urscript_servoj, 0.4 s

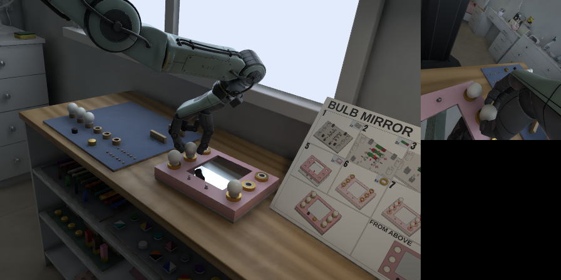R joints 21 44 36 23 -110 -141, 592 -135 75, 0 0 -100, -53 85 1, 30, tips 19 30 149, 31 80 150, 8 79 150, -13 48 79. Torso joints 693. Base. Camera -21 -716 498, 69 58 -43, 67 -74 9
servoj([0.3679, 0.7634, 0.6310, 0.3936, -1.9169, -2.4669])
rq_move(188)
set_thumb([0.019, 0.030, 0.149])
set_index([0.031, 0.080, 0.150])
set_middle([0.008, 0.079, 0.150])
set_ring([-0.013, 0.048, 0.079])
set_torso([0.693])
set_base([0.000, 0.000, 0.0000])

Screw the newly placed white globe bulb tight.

servoj([0.3681, 0.7645, 0.6278, 0.3934, -1.9157, -2.4671])
rq_move(225)
set_thumb([0.020, 0.037, 0.147])
set_index([0.030, 0.075, 0.149])
set_middle([0.008, 0.075, 0.149])
set_ring([-0.013, 0.049, 0.079])
set_base([0.000, 0.000, 0.0002])
